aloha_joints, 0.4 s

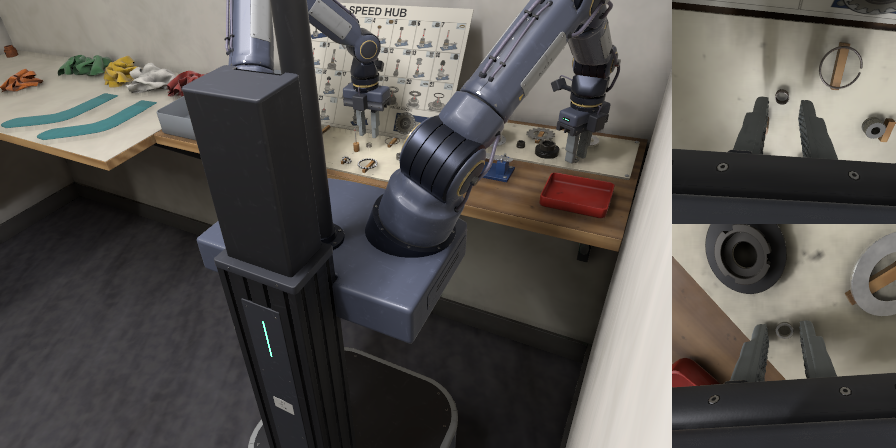R joints 11 43 -8 81 -18 51 -66, 532 -352 864, 0 0 -100, 87 -50 0, 28. L joints -3 35 11 111 -38 45 41, 426 138 890, 0 0 -100, 0 -100 0, 27. Torso joints 518. Base. Camera -661 -476 1501, 67 46 -58, 51 -86 -9
[-0.049, 0.615, 0.193, 1.929, -0.656, 0.793, 0.724, 0.24, 0.194, 0.757, -0.134, 1.420, -0.315, 0.891, -1.147, 0.25, 0.518, 0.000, 0.000, 0.000]

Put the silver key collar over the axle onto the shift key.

[-0.049, 0.615, 0.193, 1.930, -0.657, 0.793, 0.724, 0.24, 0.198, 0.762, -0.134, 1.425, -0.316, 0.875, -1.147, 0.25, 0.518, 0.000, 0.000, 0.000]
